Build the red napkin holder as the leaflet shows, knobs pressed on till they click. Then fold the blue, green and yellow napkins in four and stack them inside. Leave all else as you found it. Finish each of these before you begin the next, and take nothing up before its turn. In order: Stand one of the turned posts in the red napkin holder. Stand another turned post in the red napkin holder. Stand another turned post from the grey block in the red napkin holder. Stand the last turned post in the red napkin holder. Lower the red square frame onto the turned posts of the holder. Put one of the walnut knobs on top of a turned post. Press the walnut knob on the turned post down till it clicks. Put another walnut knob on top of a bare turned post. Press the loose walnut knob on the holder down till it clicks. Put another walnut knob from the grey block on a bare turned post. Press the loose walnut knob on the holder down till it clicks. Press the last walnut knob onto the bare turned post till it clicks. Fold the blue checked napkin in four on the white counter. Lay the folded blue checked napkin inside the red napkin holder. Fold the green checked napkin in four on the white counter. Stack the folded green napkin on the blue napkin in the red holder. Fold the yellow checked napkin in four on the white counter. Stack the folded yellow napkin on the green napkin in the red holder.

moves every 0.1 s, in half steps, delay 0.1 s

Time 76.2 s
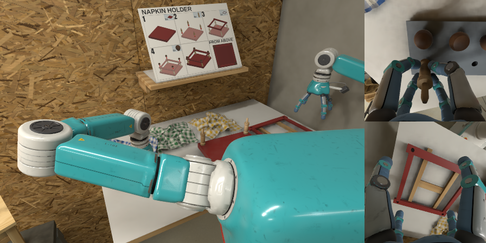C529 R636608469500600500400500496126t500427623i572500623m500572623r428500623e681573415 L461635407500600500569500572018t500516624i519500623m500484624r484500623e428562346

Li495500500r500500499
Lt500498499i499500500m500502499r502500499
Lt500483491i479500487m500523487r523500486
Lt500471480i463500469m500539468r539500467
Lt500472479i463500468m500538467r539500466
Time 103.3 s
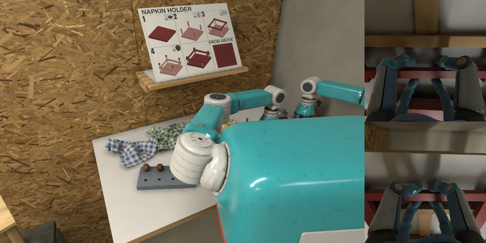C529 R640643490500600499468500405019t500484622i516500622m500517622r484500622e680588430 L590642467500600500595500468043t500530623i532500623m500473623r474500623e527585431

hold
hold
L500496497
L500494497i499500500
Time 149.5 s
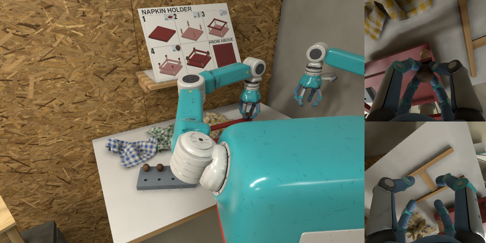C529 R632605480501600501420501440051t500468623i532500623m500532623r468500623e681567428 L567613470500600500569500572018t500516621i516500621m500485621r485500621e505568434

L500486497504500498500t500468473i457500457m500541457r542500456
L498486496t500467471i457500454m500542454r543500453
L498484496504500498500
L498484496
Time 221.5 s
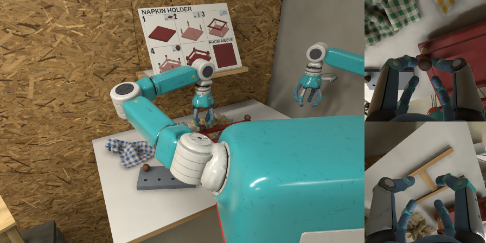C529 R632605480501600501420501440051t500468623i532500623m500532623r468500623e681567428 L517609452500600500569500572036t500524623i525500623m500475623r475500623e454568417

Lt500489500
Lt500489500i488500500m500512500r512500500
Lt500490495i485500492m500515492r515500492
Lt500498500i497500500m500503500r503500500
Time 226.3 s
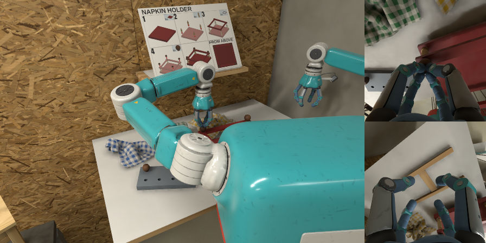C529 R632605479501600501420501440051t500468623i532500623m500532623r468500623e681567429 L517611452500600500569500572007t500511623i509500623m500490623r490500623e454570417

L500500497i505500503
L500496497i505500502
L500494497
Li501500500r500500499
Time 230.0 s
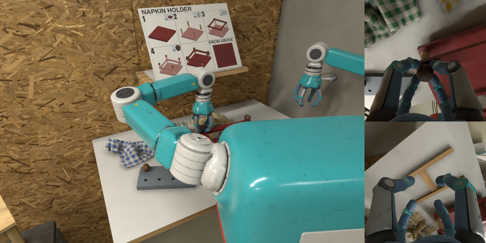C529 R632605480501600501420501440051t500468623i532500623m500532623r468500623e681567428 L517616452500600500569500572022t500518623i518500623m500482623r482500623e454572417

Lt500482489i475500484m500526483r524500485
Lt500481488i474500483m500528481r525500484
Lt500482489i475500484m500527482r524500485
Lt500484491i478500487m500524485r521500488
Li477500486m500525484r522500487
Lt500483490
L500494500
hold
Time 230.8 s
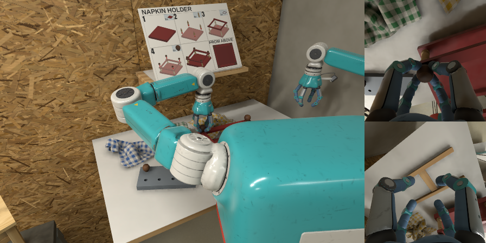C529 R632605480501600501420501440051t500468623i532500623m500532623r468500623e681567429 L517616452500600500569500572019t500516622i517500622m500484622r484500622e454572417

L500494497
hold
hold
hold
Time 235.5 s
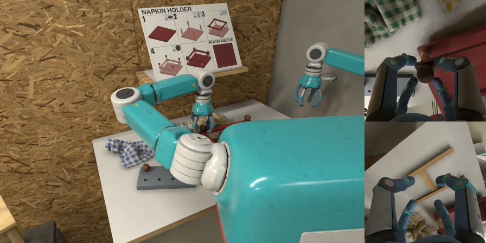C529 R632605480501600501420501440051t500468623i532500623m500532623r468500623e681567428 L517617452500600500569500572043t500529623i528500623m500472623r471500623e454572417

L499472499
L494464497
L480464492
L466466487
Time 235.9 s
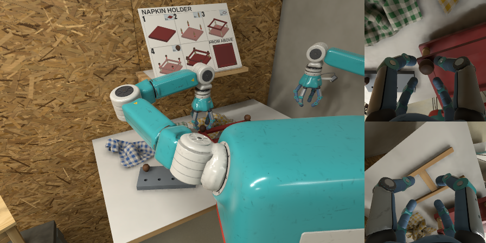C529 R632605480501600501420501440051t500468623i532500623m500532623r468500623e681567428 L516611452500600500569500572043t500529623i528500623m500472623r471500623e454570417

L447478481
L431488477
L420496472
L415500471
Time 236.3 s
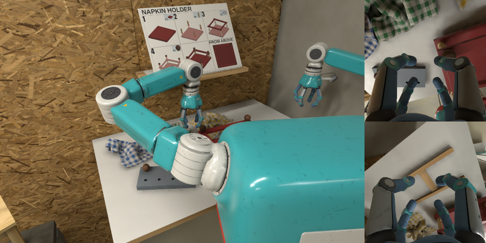C529 R632605480501600500420501440051t500468623i532500623m500532623r468500623e681567429 L501608447500600500569500572043t500529623i528500623m500472623r471500623e443568405

L415500471
L415500471
L415500471
L415502471499500499500
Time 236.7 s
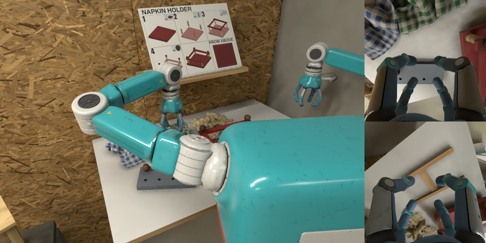C529 R632605480501600500420501440051t500468623i532500623m500532623r468500623e681567428 L484608442500600500569500572043t500529623i528500623m500472623r471500623e435567393

L419508466
L425514463
L438518461
L449520464
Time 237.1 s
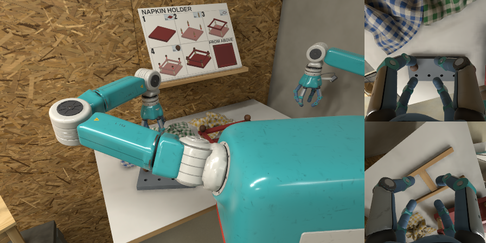C529 R632605480501600500420501440051t500468623i532500623m500532623r468500623e681567429 L466612434500600500569500572043t500529623i528500623m500472623r471500623e428563372

L465516473
L480510484
L491504492
hold
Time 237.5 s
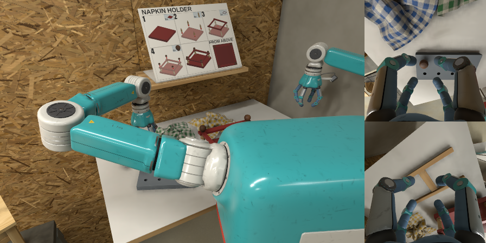C529 R632605480501600501420501439051t500468623i532500623m500532623r468500623e681567429 L461615430500600500569500572043t500529623i528500623m500472623r471500623e428561366

hold
hold
B496500500
B484500500
B473500500
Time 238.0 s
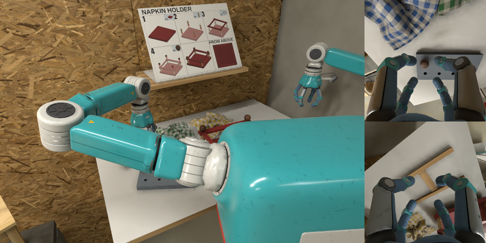C529 R632605479501600500420501439051t500468623i532500623m500532623r468500623e681567425 L460615429500600499569500572043t500529623i528500623m500472623r471500623e428560362

B472500499
B481500499
L500502508500500500500
hold
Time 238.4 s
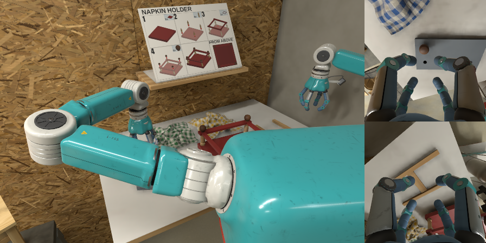C529 R632604468501600501420501440051t500468623i532500623m500532623r468500623e682567417 L461614418500600500569500572043t500529623i528500623m500472623r471500623e428560354

L500498500
hold
hold
hold
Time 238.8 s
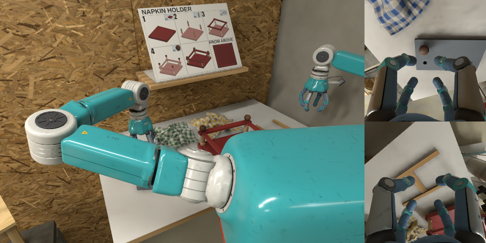C529 R632605468501600501420501440051t500468623i532500623m500532623r468500623e682567417 L461615418500600500569500572043t500529623i528500623m500472623r471500623e428560354

L500502500 B500500500
L500506497
L500514497
L500524500
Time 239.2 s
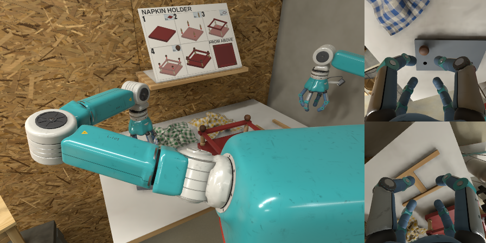C529 R632605468501600501420501440051t500468623i532500623m500532623r468500623e682567417 L461616418500600500569500572043t500529623i528500623m500472623r471500623e428561354

L500532500
L500534500
L501530499
L500526500
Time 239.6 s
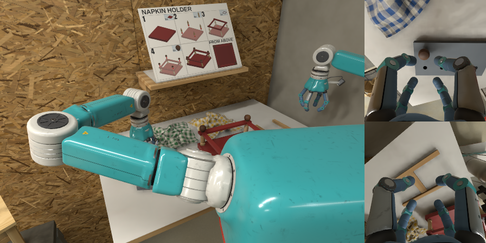C529 R632605468501600501420501440051t500468623i532500623m500532623r468500623e682567417 L461623419500600500569500572043t500529623i528500623m500472623r471500623e428563355

L499518499
L500510500
hold
hold
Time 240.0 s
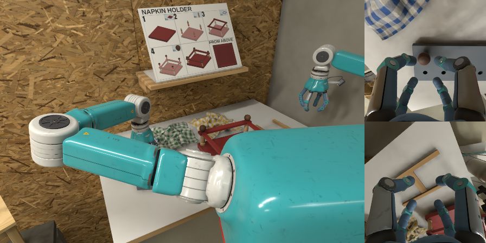C529 R632605468501600501420501440051t500468623i532500623m500532623r468500623e682567417 L461627419500600500569500572043t500529623i528500623m500472623r471500623e428564355

L500498497
hold
Lt500498500i499500500m500502500r502500500
L499500499t500493498i489500497m500510497r511500497
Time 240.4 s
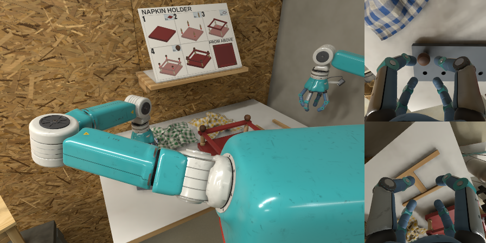C529 R632605468501600501420501440051t500468623i532500623m500532623r468500623e682567417 L461627419500600500569500572043t500529623i528500623m500472623r471500623e428563355

L499504499t500498500i499500500m500502500r502500500
L499512499t500491497i487500496m500513496r513500496
L499520499t500502502i504500502m500496502r496500502
L499524499t500503501
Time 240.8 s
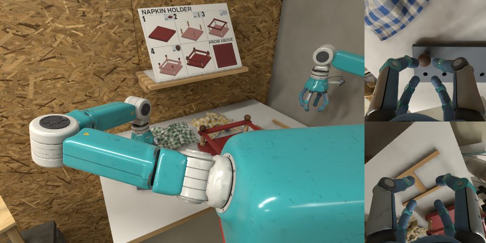C529 R632605468501600501420501440051t500468623i532500623m500532623r468500623e682567417 L460629419500600500569500572033t500524622i523500622m500477622r477500622e428564355

L497526497t500505502
L497526497
L499522499
L500514500
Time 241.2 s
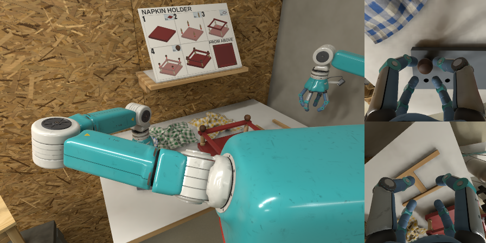C529 R632605468501600501420501440051t500468623i532500623m500532623r468500623e682567417 L460635419500600500569500572039t500526623i526500623m500474623r474500623e427566356

L499508499
hold
hold
L501498499
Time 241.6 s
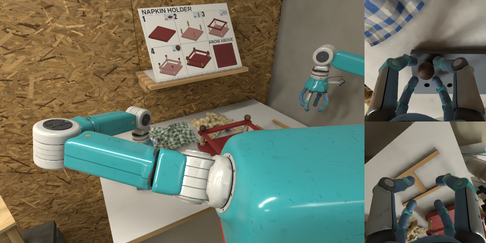C529 R632605468501600501420501440051t500468623i532500623m500532623r468500623e682567417 L460638419500600500569500572040t500527623i527500623m500473623r473500623e427567357

hold
Lt500495500i495500500m500505500r505500500
Li494500500m500511500r506500500
Lt500494500m500506500
Lt500494500i494500500m500506500r506500500
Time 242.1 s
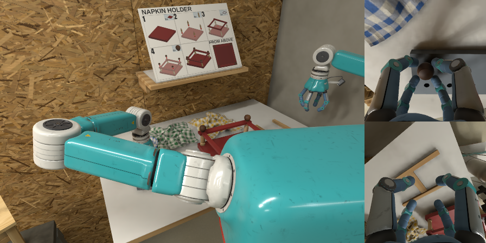C529 R632605468501600501420501440051t500468623i532500623m500532623r468500623e682567417 L460638419500600500569500572028t500522623i522500624m500480624r478500624e427567357

Lt500495500i494500500m500504500r506500500
Lt500495498i491500497m500509497r509500497
Lt500482490i474500484m500528483r526500484
Lt500476484i466500474m500536473r533500475
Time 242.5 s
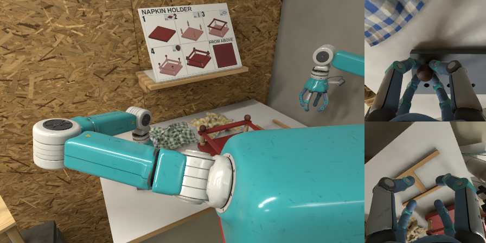C529 R632605468501600501420501440051t500468623i532500623m500532623r468500623e682567417 L460638419500600500569500572022t500518623i518500623m500483623r483500623e427567357

Lt500480488i471500480m500530479r528500481
Li473500482m500529481r526500483
Li472500481m500529480r527500482
Lt500480488m500530479
hold
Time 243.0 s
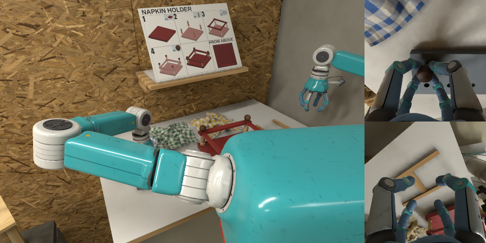C529 R632605468501600501420501440051t500468623i532500623m500532623r468500623e682567417 L460638419500600500569500572018t500516622i516500622m500484622r484500622e427567357

hold
L499494499
L499490499499500501500
L501486499
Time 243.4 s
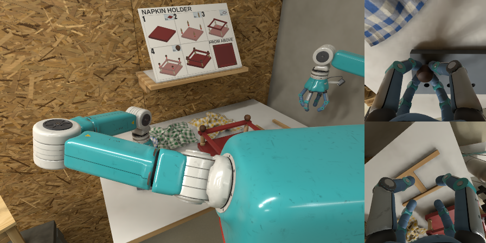C529 R632605468501600501420501440051t500468623i532500623m500532623r468500623e682567417 L460638419500600500569500572018t500516622i516500622m500484622r484500622e427567357

L501480499
L501470499
L501458499
L500446500
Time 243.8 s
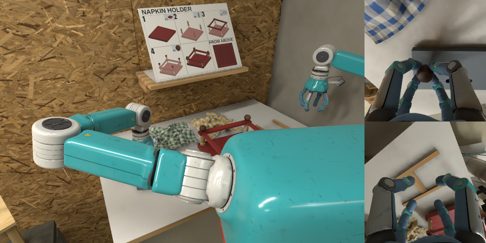C529 R632605468501600501420501440051t500468623i532500623m500532623r468500623e682567417 L460633419500600499569501572018t500516622i516500622m500484622r484500622e428565356

L499436499
L500428497
L504424498
L514432497
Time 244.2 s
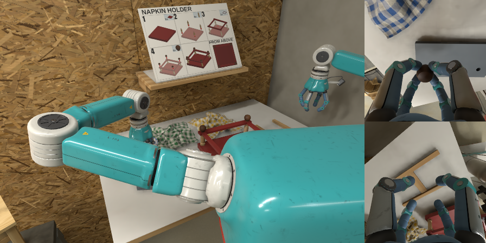C529 R632605468501600501420501440051t500468623i532500623m500532623r468500623e682567417 L460619419500600500569501572018t500516622i516500622m500484622r484500622e428561354

L528444493
L546462488
L564478483
L577488481
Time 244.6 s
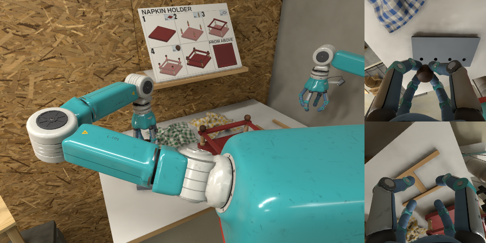C529 R632605468501600501420501440051t500468623i532500623m500532623r468500623e682567417 L466609418500600499569501572018t500516622i516500622m500484622r484500622e429561356

L581492480e507504542
L583494478
L584494477
L585494478
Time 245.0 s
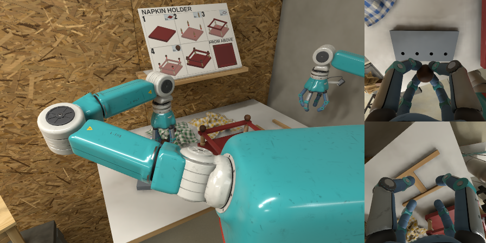C529 R632605468501600501420501440051t500468623i532500623m500532623r468500623e682567417 L483607413499600499569501572018t500516622i516500622m500484622r484500622e430562365

L584494480
L584494480i471501481m500531478r527501482
L583494478
L583496478
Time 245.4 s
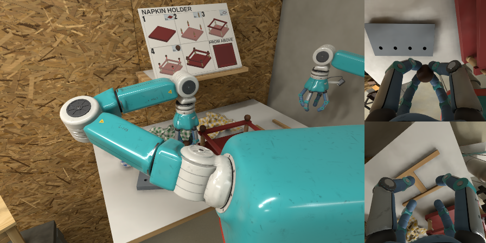C529 R632605468501600501420501440051t500468623i532500623m500532623r468500623e682567417 L504607408499600499569501572018t500516622i516500622m500484622r484500622e438564386

L584496480
L584496480
L583496481
L576498483
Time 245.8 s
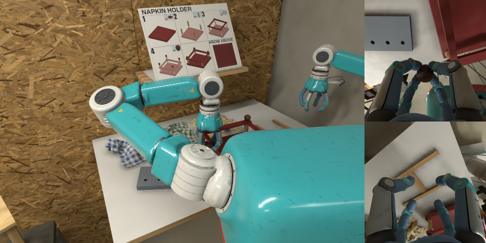C529 R632605468501600501420501440051t500468623i532500623m500532623r468500623e682567417 L522606404499600499569501572018t500516622i516500622m500484622r484500622e453564403

L567498483
L548498487503500500500
L529498492i472501481r527501483e528490517
L513496495e513494507
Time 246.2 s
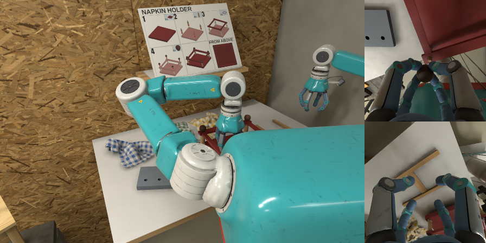C529 R633605468501600501420501440051t500468623i532500623m500532623r468500623e682567417 L534607402499600500569501572018t500516622i516500622m500484622r484500622e463563410

Le504498501
hold
Li472501482r527501483
Li472501482r527501483
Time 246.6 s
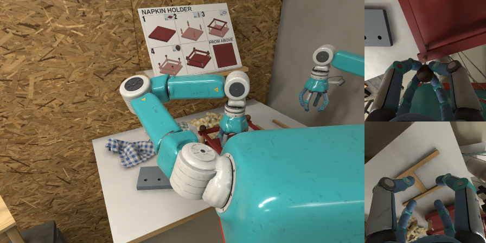C529 R632605468501600501420501440051t500468623i532500623m500532623r468500623e682567417 L536606401499600500569500572018t500516622i516500622m500484622r484500622e465562411

L500500497i472501482r527501483
L500504500499500499500i472501482r527501483
L500508500i472501482r526501483
L500510497i472501482r526501483
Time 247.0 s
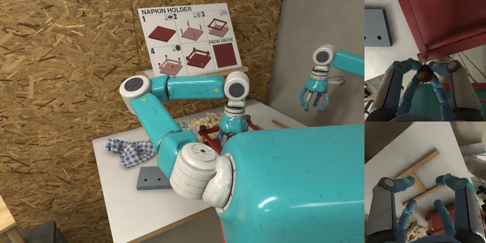C529 R632605468501600501420501440051t500468623i532500623m500532623r468500623e682567417 L536607401500600500569501572018t500516622i516500622m500484622r484500622e464563411

L500512497i472501482r526501483
L501512499i472501482r526501483
L500510500501500499500i472501482r526502483
L499506499i472502482r526502483
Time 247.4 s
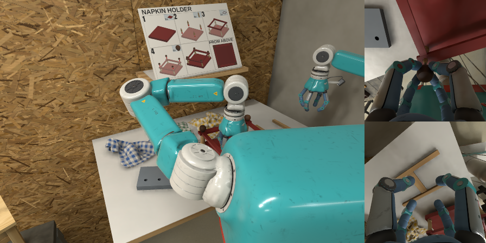C529 R632605468501600501420501440051t500468623i532500623m500532623r468500623e682567417 L536610402500600500569500572018t500516622i516500622m500484622r484500622e464565411

Li472502482r526502483
Li472502482r526502483
Li472502482r526502483
Li472502482r526502483
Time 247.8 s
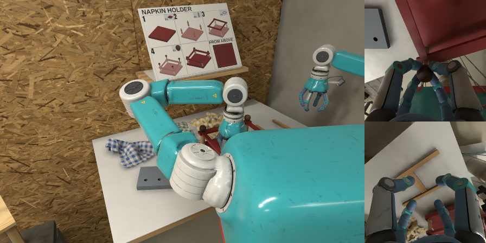C529 R632605468501600501420501440051t500468623i532500623m500532623r468500623e682567417 L535611402500600500569500572018t500516622i516500622m500484622r484500622e464565411

Li472502482r526502483
L501500499i472502482r526502483
L501502499i472502482r526502483
L500504497i472502482r526502483
